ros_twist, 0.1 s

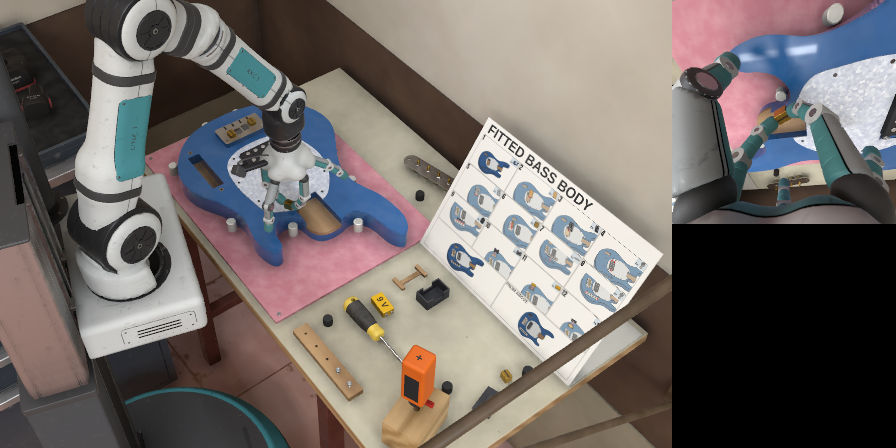R 394 174 98, 0 -1 -100, 74 67 -1, 158, tips 0 -83 146, 17 -4 149, 69 95 129, -69 95 129, -14 -5 148. Base. Camera 107 -1004 1354, 21 64 -74, 94 -33 -2

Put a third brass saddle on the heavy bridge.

twist: {linear: {x: -0.030, y: 0.235, z: 0.023}, angular: {x: 0.05, y: 0.02, z: -0.44}}
gripper: {position: 0.158}
thumb: {thumb_x: 0.000, thumb_y: 0.000, thumb_z: 0.000}
index: {index_x: 0.000, index_y: 0.000, index_z: 0.000}
middle: {middle_x: 0.000, middle_y: 0.000, middle_z: 0.000}
ring: {ring_x: 0.000, ring_y: 0.000, ring_z: 0.000}
little: {little_x: 0.000, little_y: 0.000, little_z: 0.000}
cmd_vel: {linear: {x: 0.000, y: 0.000}, angular: {z: 0.00}}
